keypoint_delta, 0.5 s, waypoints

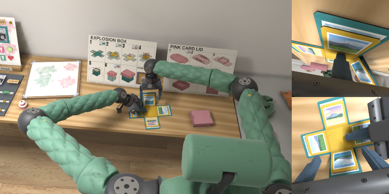R 103 1229 1066, 3 97 -24, -99 0 -13, 96. L 73 1296 1027, 71 70 9, -12 0 99, 0. Base. Camera 1314, 5 75 66, 100 -6 0

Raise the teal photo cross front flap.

R528502428494508541494507541 L502505499499503499499503499 B500500500
